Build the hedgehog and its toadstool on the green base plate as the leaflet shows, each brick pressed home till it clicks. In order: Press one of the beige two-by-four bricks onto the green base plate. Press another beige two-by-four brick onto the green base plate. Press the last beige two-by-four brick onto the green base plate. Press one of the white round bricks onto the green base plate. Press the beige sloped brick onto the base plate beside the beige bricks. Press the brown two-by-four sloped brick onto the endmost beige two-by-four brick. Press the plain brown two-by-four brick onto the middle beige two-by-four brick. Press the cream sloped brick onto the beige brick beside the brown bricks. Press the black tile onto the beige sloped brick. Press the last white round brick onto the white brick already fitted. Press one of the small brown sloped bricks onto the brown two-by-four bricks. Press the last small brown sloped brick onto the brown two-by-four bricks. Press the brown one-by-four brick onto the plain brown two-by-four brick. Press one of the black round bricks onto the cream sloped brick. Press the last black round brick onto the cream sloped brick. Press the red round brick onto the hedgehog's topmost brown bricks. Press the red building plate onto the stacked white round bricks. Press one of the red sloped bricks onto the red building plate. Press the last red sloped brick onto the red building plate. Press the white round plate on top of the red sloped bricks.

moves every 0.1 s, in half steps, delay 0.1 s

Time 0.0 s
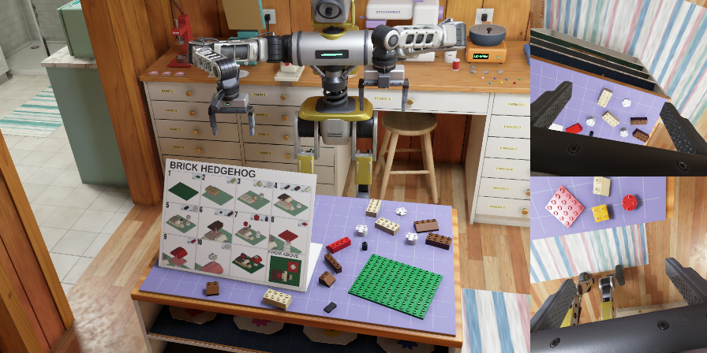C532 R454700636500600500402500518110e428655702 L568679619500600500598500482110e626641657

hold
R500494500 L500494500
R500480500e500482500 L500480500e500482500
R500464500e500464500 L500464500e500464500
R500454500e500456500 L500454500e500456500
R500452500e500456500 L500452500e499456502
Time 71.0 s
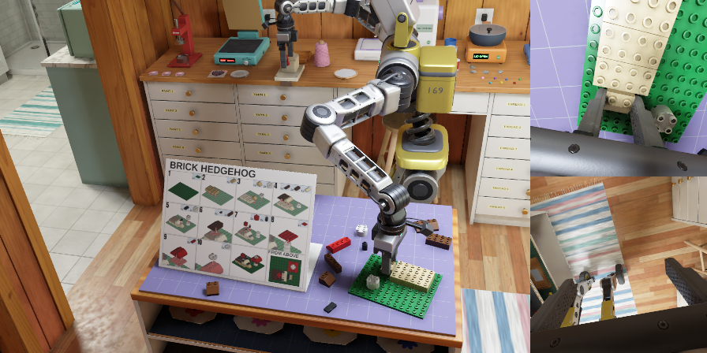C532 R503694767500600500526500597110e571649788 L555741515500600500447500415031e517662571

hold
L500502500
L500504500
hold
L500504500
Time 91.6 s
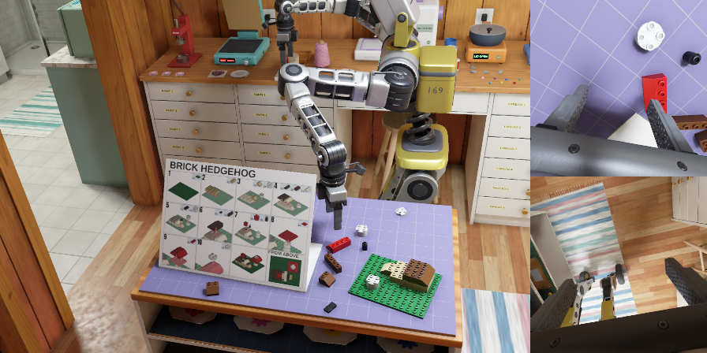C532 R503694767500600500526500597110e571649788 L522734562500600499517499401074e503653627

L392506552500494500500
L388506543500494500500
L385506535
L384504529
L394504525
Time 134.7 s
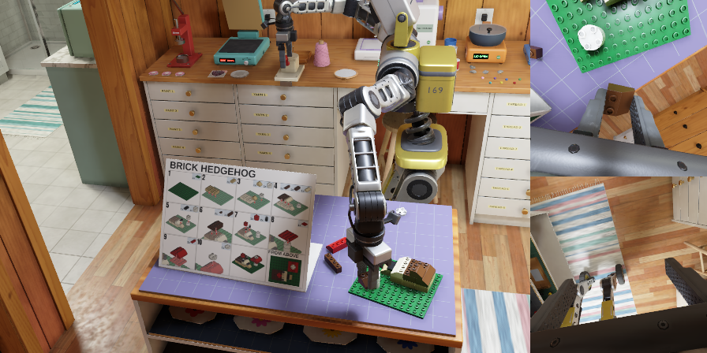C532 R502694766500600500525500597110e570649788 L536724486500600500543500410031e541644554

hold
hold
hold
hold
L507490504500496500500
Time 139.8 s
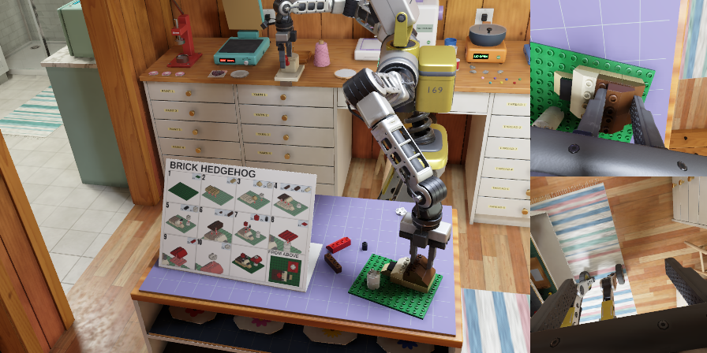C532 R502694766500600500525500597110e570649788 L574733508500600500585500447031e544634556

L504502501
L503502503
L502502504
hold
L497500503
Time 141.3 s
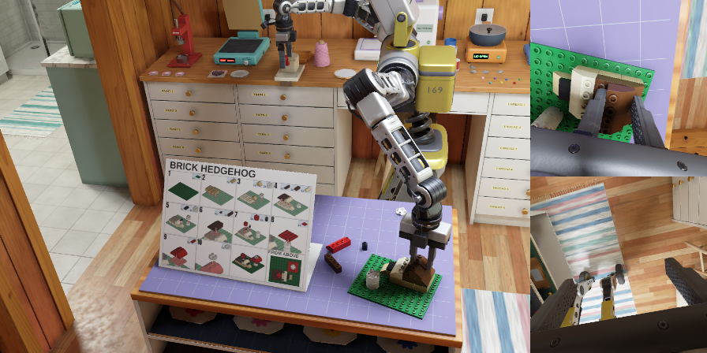C532 R502694766500600500525500597110e570649788 L574733508500600500585500447031e544634556

L502520501
L502518501
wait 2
L500508500
L500502500501498498510
L500502500501498498508
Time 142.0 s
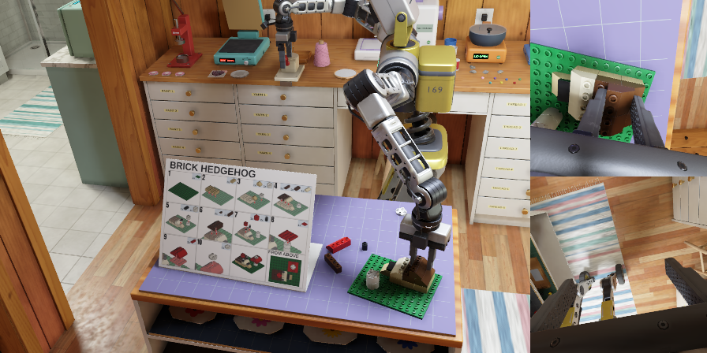C532 R502694767500600500525500597110e570649788 L574734508499600500585500447031e544634556

hold
hold
hold
hold
L500488500
L496472502500502500500
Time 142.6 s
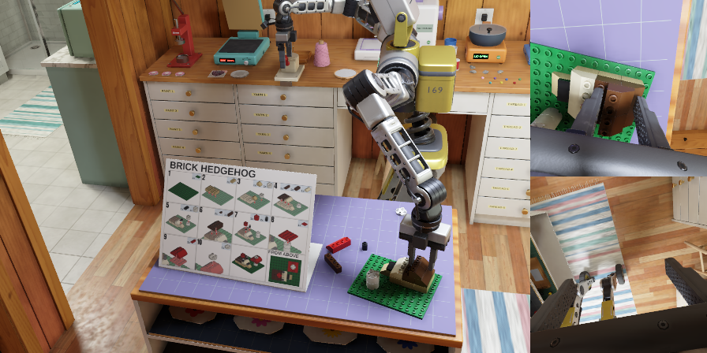C532 R502694766500600500525500597110e570649788 L574734508500600500585500447039e544634556

L482454506496508502500
L461448511493516505500e488450538
L427470524491524508500e486448544
L398502536489530509513e483458544
L385520541489532509500e487466539
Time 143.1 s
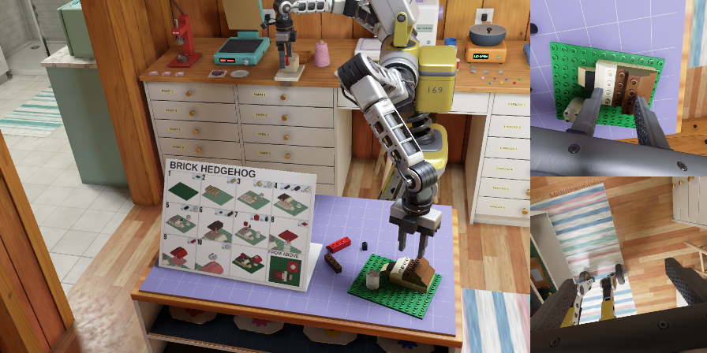C532 R502694766500600500525500597110e570649788 L565724511496600496578500438039e541625564

L382522541488534511510
L382522541490534512500
L387524542491532513509
L402528537494528513500
L423530528495524512508
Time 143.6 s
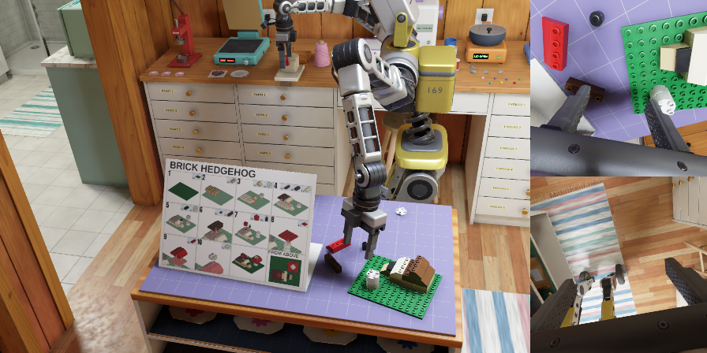C532 R502694766500600500525500597110e570649788 L533730522484598488555499417069e538618571

L452532516496516507500
L478530507498510506500e510516477
L493516502
hold
L500500500
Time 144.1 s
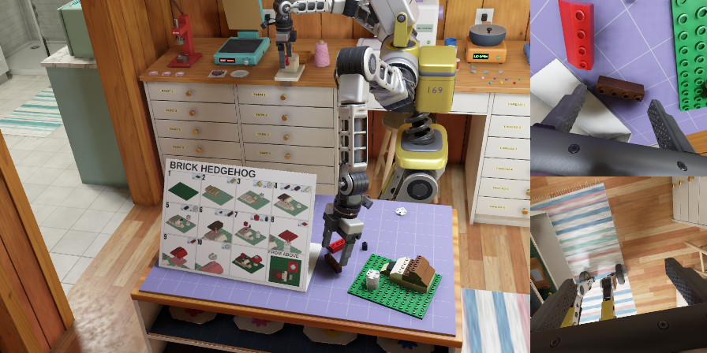C532 R502694766500600500525500597110e570649788 L521738527476596488543500410077e540621567

hold
hold
hold
L501506498500502500496
L501514498
L501524498e498516487
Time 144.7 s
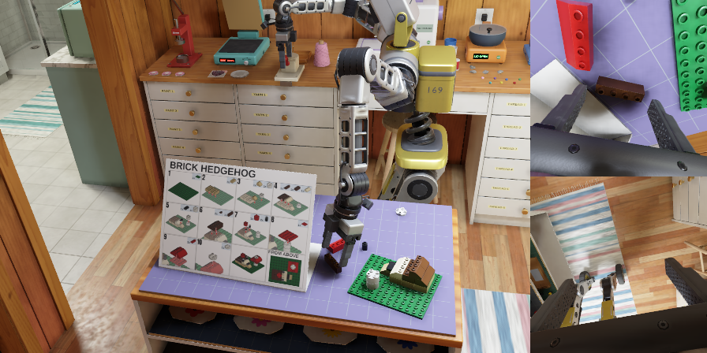C532 R502694766500600500525500597110e570649788 L521739526475596488542500409073e541622566

L501528498e492522488
L501524498
L500516500
L499508502
hold
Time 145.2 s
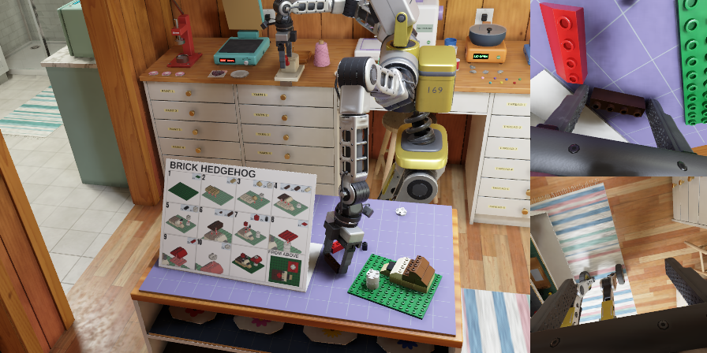C532 R502694766500600500525500597110e570649788 L521744526475596489542500409073e540626563

L500500500
L501500498500500500460
L501500498500500500460
L500500500500500500460
L500500500500500500490
L500500500500500500490
L500500500500500500490
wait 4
L500492500500502500500
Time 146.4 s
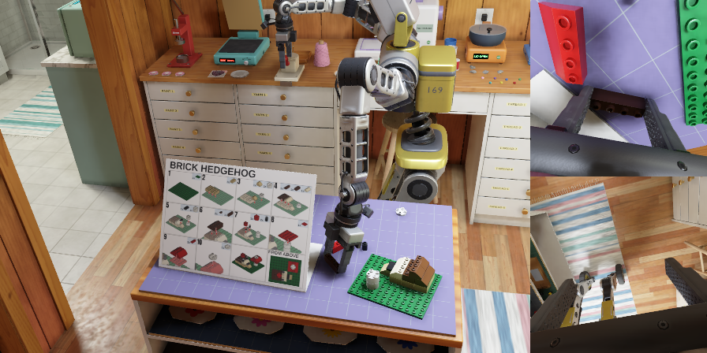C532 R502694766500600500525500597110e570649788 L521745526475596488542500409063e541626563

L502482501500508500500
L502478501500524500500
L503480503500540500500
L508480499500552500500e499496504
L513480498500558500500e493500505
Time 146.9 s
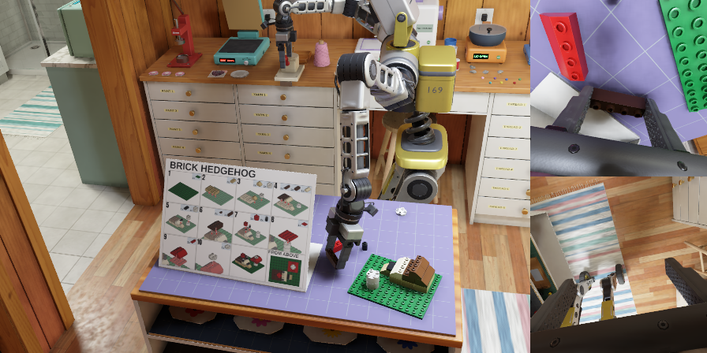C532 R502694766500600500525500597110e570649788 L521740527474596493526500403063e541624565

L517480496500562500500
L520482496500562500500
L522486496500560500500e495508496
L522488496500562500500e493512496
L524488494500562500500e505510491
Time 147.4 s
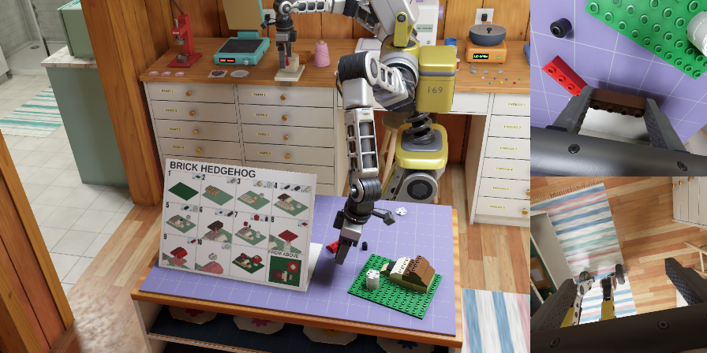C532 R502694766500600500525500597110e570649788 L526736526473596507474500403063e540625564

L524488494500562500500e510508488
L525488493500562500500e499510492
L525490493500560500500e491514495
L527490494500560500500
L528490492500562500500
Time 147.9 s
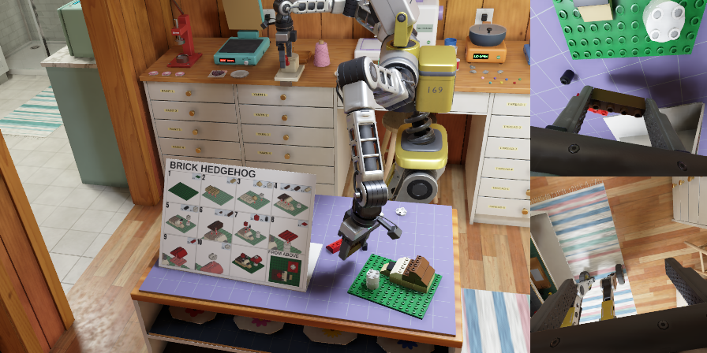C532 R502694766500600500525500597110e570649788 L533732524483596522421500439063e540628562

L528490492500562500500
L526490491500562500500
L526490491500562500500
L528490490500562500500
L528490490500560500500e493502502
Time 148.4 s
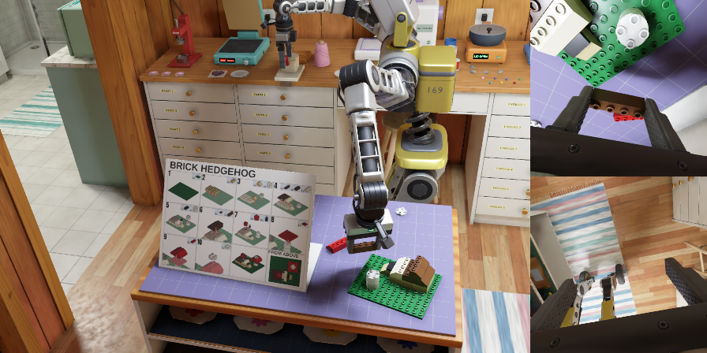C532 R502694766500600500525500597110e570649788 L540729522497596527401500488063e541629561

L528490490500560500500e490502505
L526490488500562500500
L526488488500562500500
L526488488500562500500
L526490488500562500500
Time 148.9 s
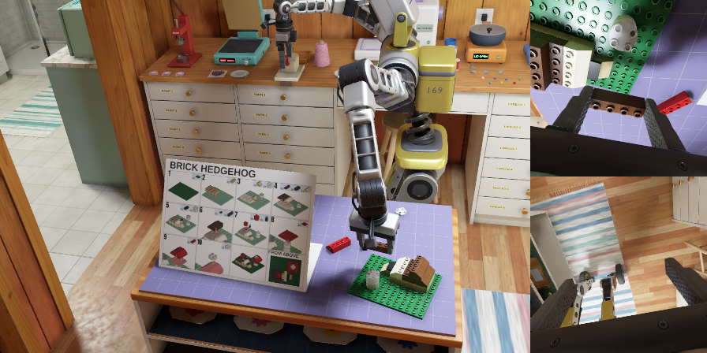C532 R502694766500600500525500597110e570649788 L548726519514596524414500551063e541628562

L527490487500562500500e492490512
L527490487500562500500
L526490485500562500500
L525490487500562500500e499486513
L523490486500562500500e497486513
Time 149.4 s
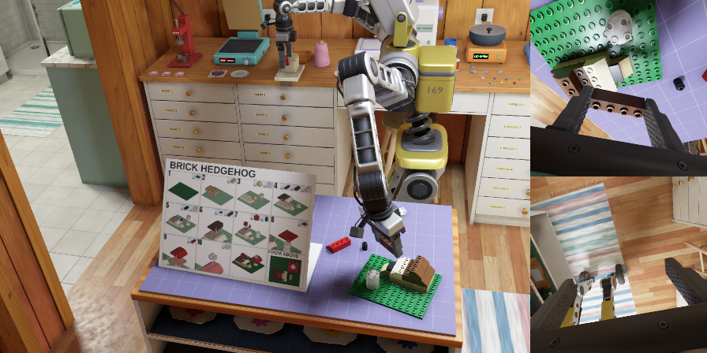C532 R502694766500600500525500597110e570649788 L556723515525596512458500591063e541624564

L523492486500562500500e497486513
L524494484500562500500e505486510
L526496485500562500500e506486508
L522504487500560500500e507490504
L519510487500558500500e510492498
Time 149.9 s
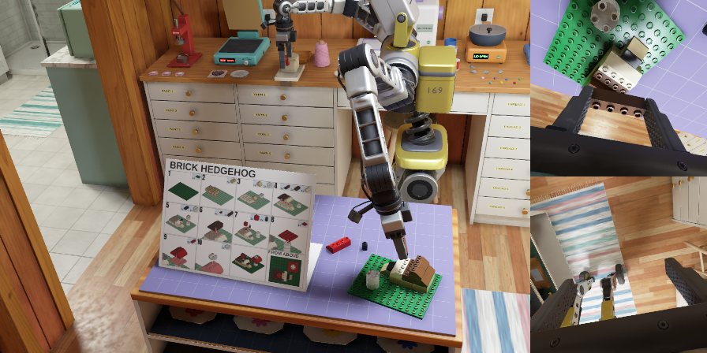C532 R502694766500600500525500597110e570649788 L562721511527596496516500599063e542621567

L511514491500550500500e508496497
L504516495500538500500e505502497
L501526498500520500500e502512491
L500534500
L503534500
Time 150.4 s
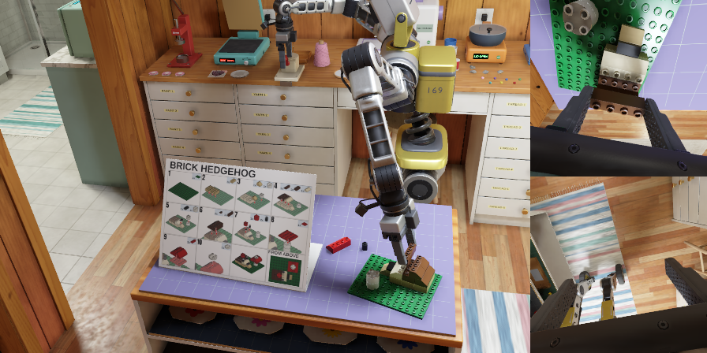C532 R502694766500600500525500597110e570649788 L565726509523596485553500585063e543621566

L503526497
L501516498
hold
hold
hold
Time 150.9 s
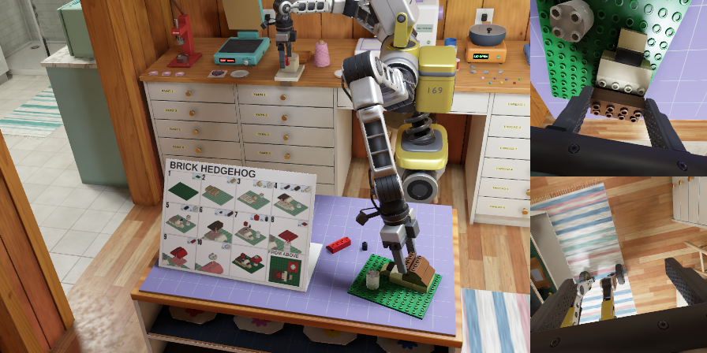C532 R502694766500600500525500597110e570649788 L565732509523596485553500585063e543624563

L503500500
hold
L503502500
hold
L500502500
L500504500
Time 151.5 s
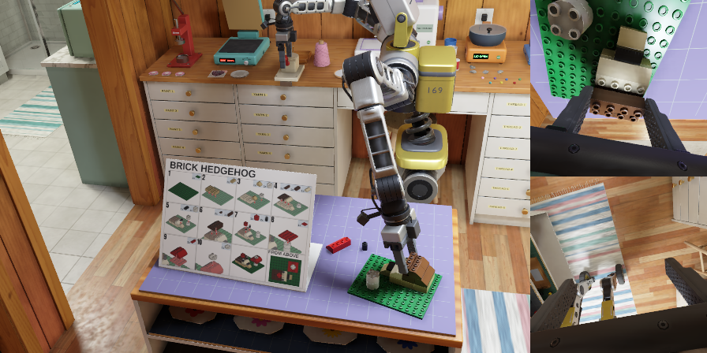C532 R502694766500600500525500597110e570649788 L566732508523596485553500585063e544624563

L500504500
L500504500
L500508500
L500512500
L500516500
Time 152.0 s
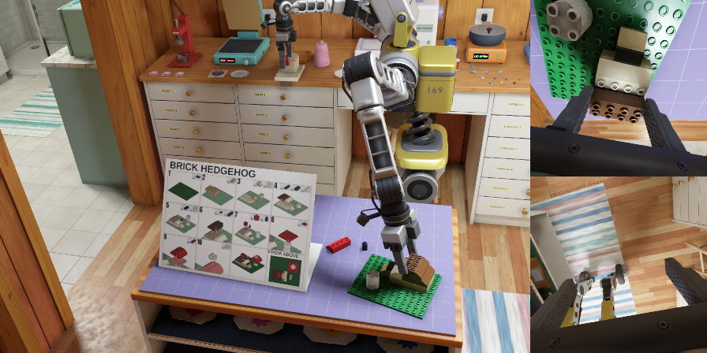C532 R502694766500600500525500597110e570649788 L566733508524596485553500585063e544625562

L500520500
L500516500
hold
hold
L500508500
L500502500502500501510
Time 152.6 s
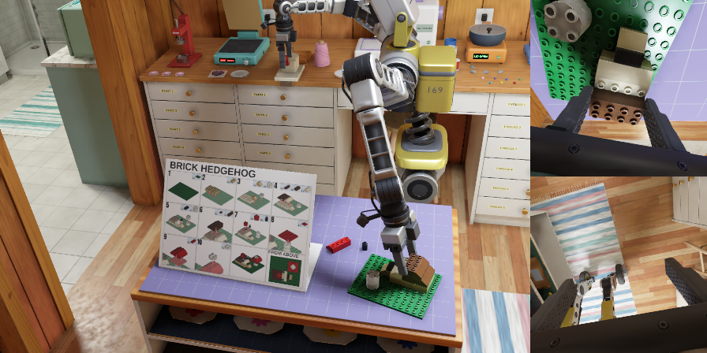C532 R502694767500600500525500597110e570649788 L566733508524596485553500585063e543626562

L500502500502500501508
hold
L500500500
hold
hold
L500486500
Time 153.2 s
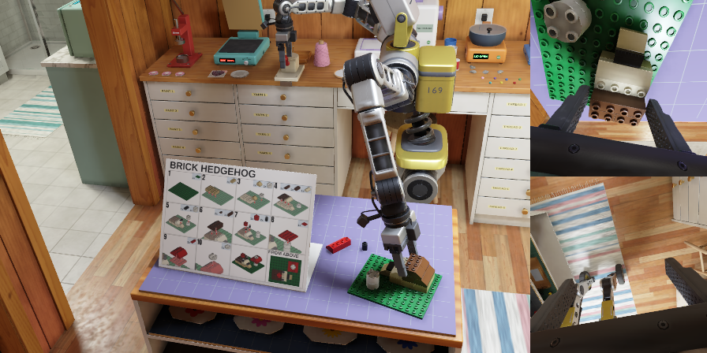C532 R502694766500600500525500597110e570649788 L566734509523596486553500585071e544625562

L497472503
L490458515503500503500
L478456531505500507500e494462534
L459480560508500512500e488466538
L439512585510500516482
